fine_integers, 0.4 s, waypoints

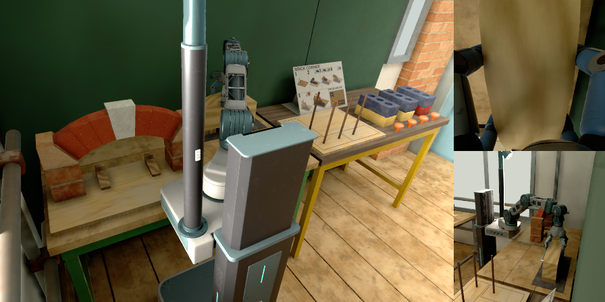R 621 -343 154, 0 0 -100, 70 -71 0, 125, tips 0 -72 158, 72 0 158, 0 72 158, -73 0 158. Base. Camera -624 424 783, 71 -45 -55, -50 -86 7
62095,-34331,15411,29066,11888,37,12543,0,-7207,15757,7250,0,15786,0,7236,15811,-7258,0,15794,0,0,0

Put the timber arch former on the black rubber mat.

62085,-34339,15195,29022,12008,26,11347,0,-7324,15754,7362,0,15786,0,7347,15810,-7374,0,15793,-52,0,1
